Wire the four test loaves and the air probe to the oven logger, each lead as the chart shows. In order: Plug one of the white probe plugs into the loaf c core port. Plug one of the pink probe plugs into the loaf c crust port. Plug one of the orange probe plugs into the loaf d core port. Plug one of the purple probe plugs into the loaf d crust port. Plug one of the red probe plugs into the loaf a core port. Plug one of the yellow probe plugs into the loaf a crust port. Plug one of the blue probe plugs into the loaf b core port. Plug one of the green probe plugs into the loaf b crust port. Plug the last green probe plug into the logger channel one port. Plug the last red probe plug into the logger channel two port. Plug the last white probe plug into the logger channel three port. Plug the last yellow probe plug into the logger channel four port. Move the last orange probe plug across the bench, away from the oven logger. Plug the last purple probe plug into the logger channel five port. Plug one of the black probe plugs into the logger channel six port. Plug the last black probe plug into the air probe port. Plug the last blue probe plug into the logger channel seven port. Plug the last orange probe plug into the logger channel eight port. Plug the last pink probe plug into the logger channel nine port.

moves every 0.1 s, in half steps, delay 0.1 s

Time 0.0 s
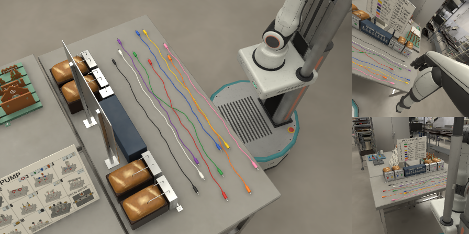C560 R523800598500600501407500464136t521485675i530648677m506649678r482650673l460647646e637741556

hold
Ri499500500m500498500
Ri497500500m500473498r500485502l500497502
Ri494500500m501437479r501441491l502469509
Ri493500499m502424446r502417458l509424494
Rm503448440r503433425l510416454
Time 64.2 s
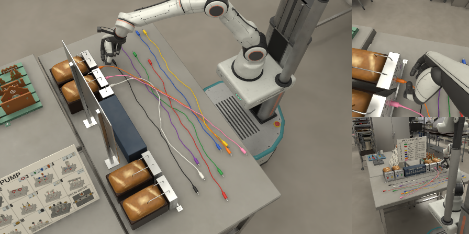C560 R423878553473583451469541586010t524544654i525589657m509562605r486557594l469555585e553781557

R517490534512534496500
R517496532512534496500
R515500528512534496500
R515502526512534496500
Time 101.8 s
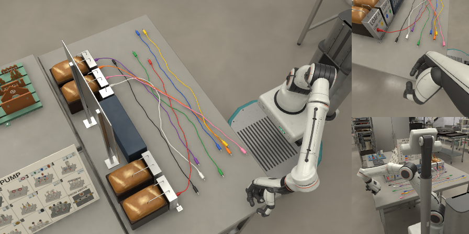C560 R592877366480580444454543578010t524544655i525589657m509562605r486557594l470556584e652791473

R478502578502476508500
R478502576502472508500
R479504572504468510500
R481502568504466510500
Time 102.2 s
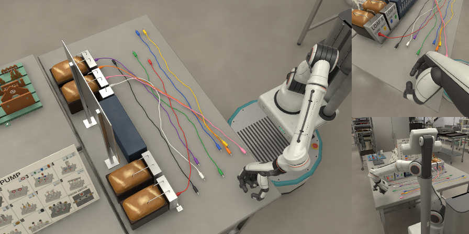C560 R587878382488580441434538565010t524544655i525589657m509562605r486557594l470556584e655782490

R483502562504468510500
R483502558504468510500
R483502554502468510500
R483502552502468510500
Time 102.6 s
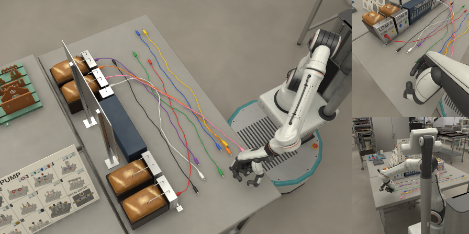C560 R584878393497581441419533549010t524544655i525589657m509562605r486557594l470556584e658779503

R485502552504468512500
R485502552502468512500
R483500550502468510500
R485502548502470508500
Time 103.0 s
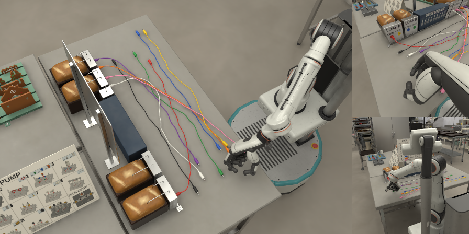C560 R581879405506582443406524524010t524544655i525589657m509562605r486557594l470556584e662778514

R485502548502468510500
R485502548502468510500
R487500542502472508500
R489500538502476508500
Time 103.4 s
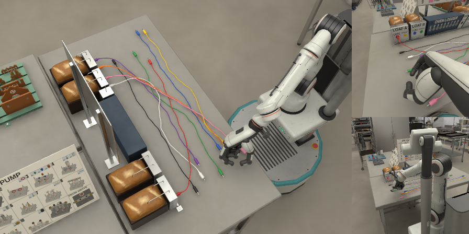C560 R579880414513583446402518504010t524544655i525589657m509562605r486557594l470556584e666777519

R491500534502478508500
R491502532502478506500
R489500532502480506500
R491500532502480506500
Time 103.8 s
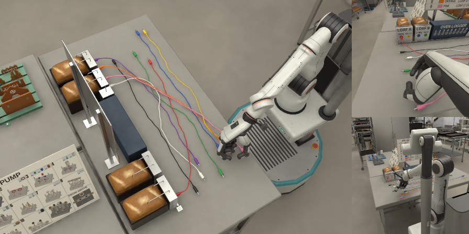C560 R577881421517585450402513488010t524544655i525589657m509562605r486557594l470556584e668777520

R491502532502480506500
R489502534502478508500
R489502534500476508500
R489502540500474508500
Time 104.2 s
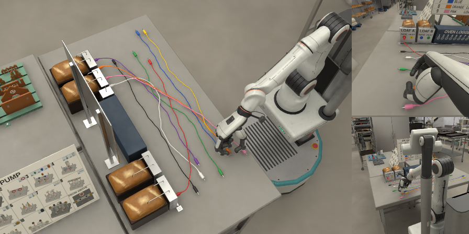C560 R575881428521587454404508472010t524544655i525589657m509562605r486557594l470556584e669778520

R487502546502472508500
R483502552502470508500
R481504562502468510500
R481508566502470510500
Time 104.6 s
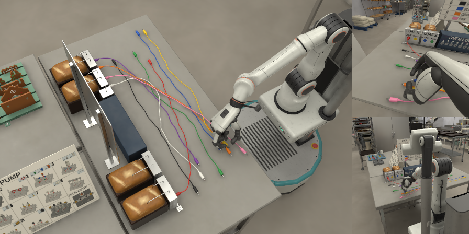C560 R571882442524589462414502449010t524544655i525589657m509562605r486557594l470556584e667777518

R481512568502472508500
R483520556502478506500
R491530536
R496526516
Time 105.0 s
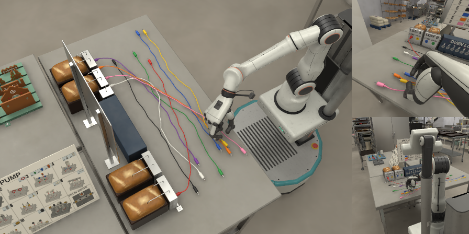C560 R568887452526590465421499439010t524544655i525589657m509562605r486557594l470556584e661777517

R500512506
hold
hold
R502500500
R504502492498498502500t500501499i500499499
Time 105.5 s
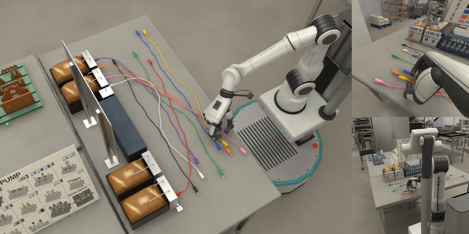C560 R568888453526590466421500439010t524544655i525589657m509562605r486557594l470556584e660778517

R510506480494494508500t501504498i501496498m500500499r500500498l500500499
R511512470492494510500t500501500i500499500m500500501r500501500l500499500
R513518468492496510500t500504499i500496499m500500498r500501498l500500499
R512522476494498506500t501507498i501493497m500500495r500500496l501501496
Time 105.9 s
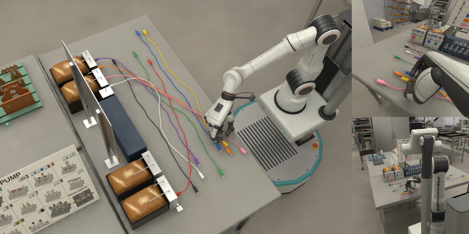C560 R570891447522590462424492436006t524547654i525587656m509562604r486558593l470555584e659778516

R508524486t500500501i500499501m500500501r500500501l501500501
R504520496
R506512504i499503502m500500503
R508506508m500501501
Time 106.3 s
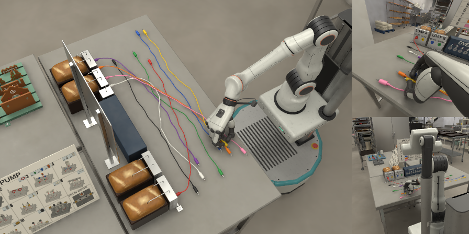C560 R571895445521590461424490436005t524548655i525586657m509561605r486557594l470555585e657778515

R506512506
R502512502
R500512502
hold
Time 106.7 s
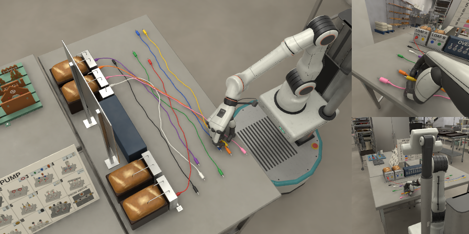C560 R571895445520590461424489436006t525547655i525586656m509562605r486557594l470555585e657778515

hold
R498508500502498498500t499505500i500496501
R496506498
R496504498t499505500i500496500
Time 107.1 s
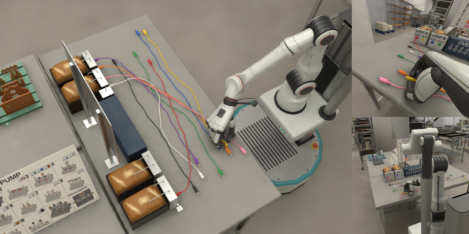C560 R571895445520590461425489435001t524551655i526583657m509562605r486557594l470555585e656778515

Rt500503500i500495500
Rt500503500
Rt500499500i500499500
Rt501504498i501496498m500500499r500500498l500500498
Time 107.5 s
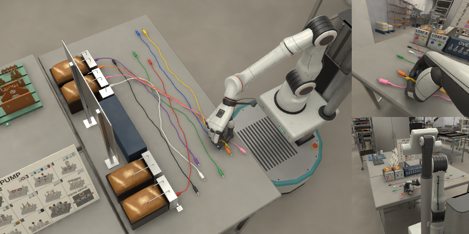C560 R570895445520590461425489435000t524552655i526581657m509562605r486557594l470555585e656778515

Rm500500497r500500497l500501497
Rm500500496r500500496
Rt500505498i500495498m500500496r500500497l500501497
R502504502m500500497r500501497
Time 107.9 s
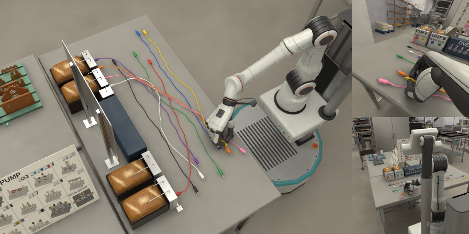C560 R570895445520590461424489435000t524553655i526581657m509562600r486558589l470557581e656778515

R502500502t501506497i501494497m500500497l500500498
R502496502i501493497r499501498l501500498
R502490502
R502482500t501508496i502492496m500500497r500501497l500501498
